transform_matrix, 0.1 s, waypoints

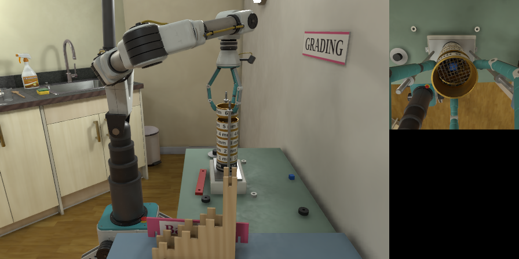R 483 -290 301, -1 -4 -100, -53 -85 4, 73, tips 0 -42 199, 37 22 199, -38 22 200. Base. Camera 355 -1303 569, 0 95 -33, 100 -1 -2
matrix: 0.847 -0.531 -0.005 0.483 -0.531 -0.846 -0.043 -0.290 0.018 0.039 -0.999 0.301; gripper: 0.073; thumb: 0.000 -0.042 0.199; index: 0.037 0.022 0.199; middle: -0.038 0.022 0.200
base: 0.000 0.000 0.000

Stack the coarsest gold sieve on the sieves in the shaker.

matrix: 0.852 -0.524 -0.002 0.482 -0.523 -0.850 -0.061 -0.290 0.031 0.053 -0.998 0.294; gripper: 0.059; thumb: 0.000 -0.025 0.196; index: 0.011 0.008 0.193; middle: -0.011 0.006 0.193
